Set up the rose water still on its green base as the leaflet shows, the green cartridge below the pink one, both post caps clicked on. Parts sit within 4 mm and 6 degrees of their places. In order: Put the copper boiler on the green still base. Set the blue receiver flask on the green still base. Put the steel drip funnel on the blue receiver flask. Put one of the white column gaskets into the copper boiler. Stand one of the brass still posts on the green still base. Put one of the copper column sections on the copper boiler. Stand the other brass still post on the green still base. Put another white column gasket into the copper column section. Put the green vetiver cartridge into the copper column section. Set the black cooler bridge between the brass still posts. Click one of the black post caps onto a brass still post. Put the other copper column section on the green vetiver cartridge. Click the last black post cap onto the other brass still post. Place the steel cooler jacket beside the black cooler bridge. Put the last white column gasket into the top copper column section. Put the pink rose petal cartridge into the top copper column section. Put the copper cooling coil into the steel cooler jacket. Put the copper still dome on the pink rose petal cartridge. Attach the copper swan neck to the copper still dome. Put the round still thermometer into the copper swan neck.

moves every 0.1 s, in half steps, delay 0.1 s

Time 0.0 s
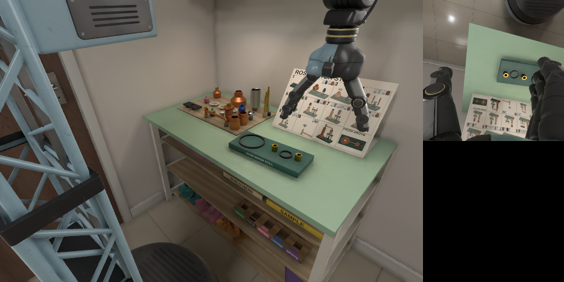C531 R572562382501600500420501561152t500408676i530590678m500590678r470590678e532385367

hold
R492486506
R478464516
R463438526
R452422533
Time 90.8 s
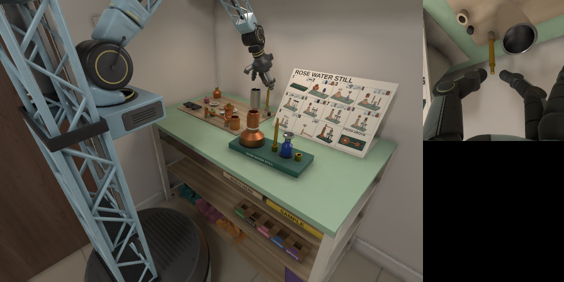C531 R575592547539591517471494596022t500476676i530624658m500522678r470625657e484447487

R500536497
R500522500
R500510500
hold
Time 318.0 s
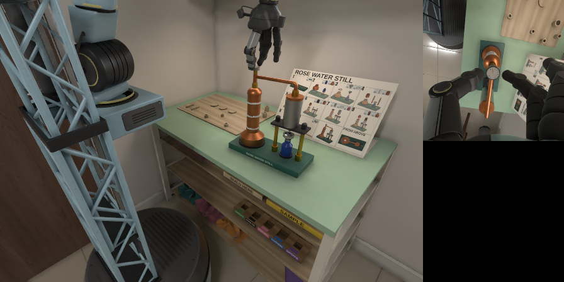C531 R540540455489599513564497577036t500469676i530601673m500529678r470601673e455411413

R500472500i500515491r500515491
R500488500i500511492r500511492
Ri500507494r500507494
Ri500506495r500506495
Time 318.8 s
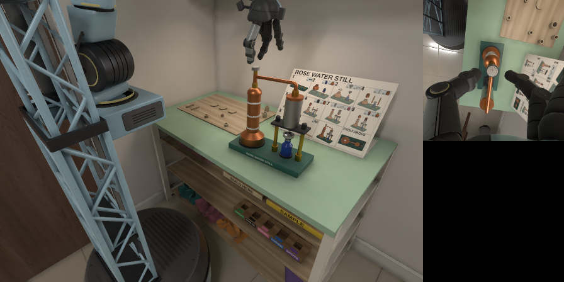C531 R539536456489598513564497577045t500464676i530625657m500533678r470625657e452410414

R442488567t500488500m500512500
R434486576t500487500m500512500
R429486582t500487500m500512500
R429488582t500489500m500510500
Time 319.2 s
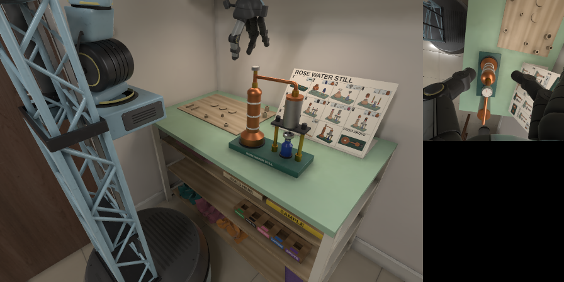C531 R527533469489599513564497577072t500452676i530624657m500547678r470624657e444408419

R433488577t500492500
R442490567
R452490557
R468494538m500501500
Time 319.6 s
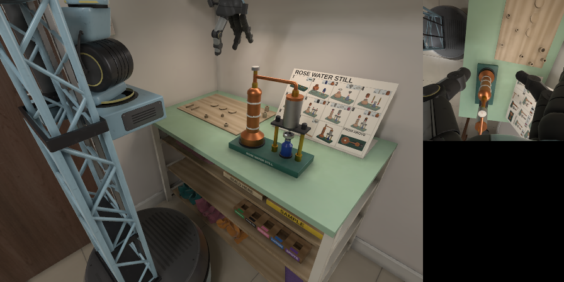C531 R514531485489599513564497577088t500443676i530624657m500555678r470624657e435407424

R484496518
hold
hold
hold
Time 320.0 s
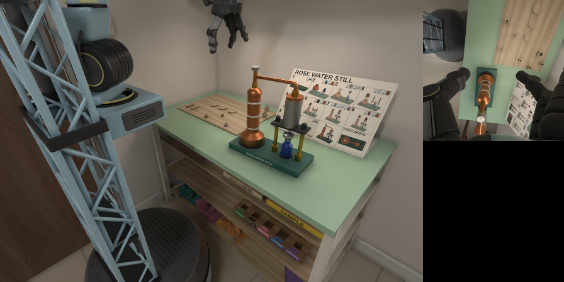C531 R511530488489598513564497577089t500443676i530624657m500555678r470624657e433407425

hold
hold
hold
hold
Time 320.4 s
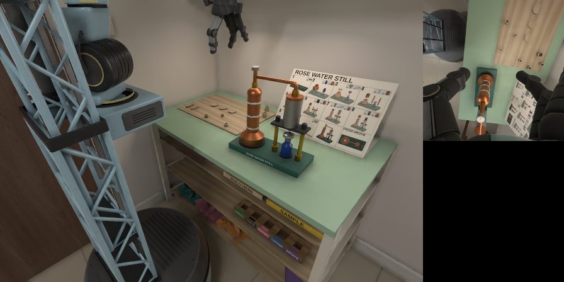C531 R511530488489598513564497577089t500443676i530624657m500555678r470624657e433407425

hold
hold
hold
hold
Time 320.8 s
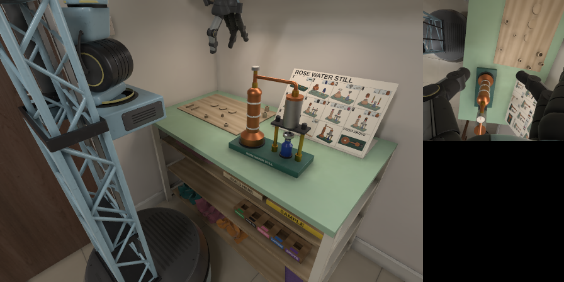C531 R511530488489598514564497577089t500443676i530624657m500555678r470624657e433407425

done
